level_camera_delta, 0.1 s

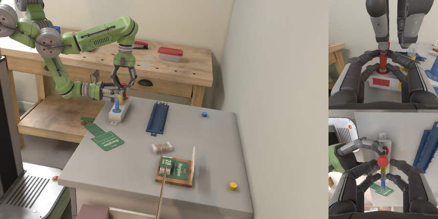R -119 564 1160, 0 99 -11, 100 -1 -9, 28, tips 18 -22 146, 18 22 147, -18 14 144, -18 -13 144. L -122 610 1181, 100 0 3, 3 0 -100, 12, tips 18 14 146, 18 -13 146, -18 -14 146, -18 13 146. Base. Camera 679, 6 50 87, 99 -11 0

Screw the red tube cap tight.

R501497500500490500503t500498500i500501500m500509503r500491503 L500500500500500500488t500490496i500515494m500515494r500484493
